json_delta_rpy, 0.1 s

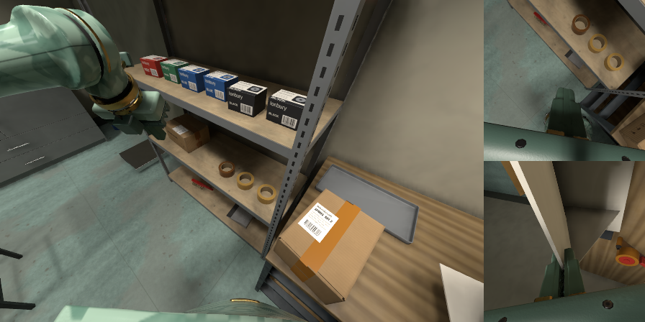R 109 -698 362, -62 -20 -76, 75 -44 -50, 3. L 430 223 391, 42 0 -91, 0 -100 0, 0. Base. Head 3 45. Camera 117 5 624, 70 4 -71, 5 -100 0

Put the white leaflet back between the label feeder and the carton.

{"right": {"grip": 0.00}, "base": {"forward": 5.5, "left": 9.4, "turn_left": 0.4}}
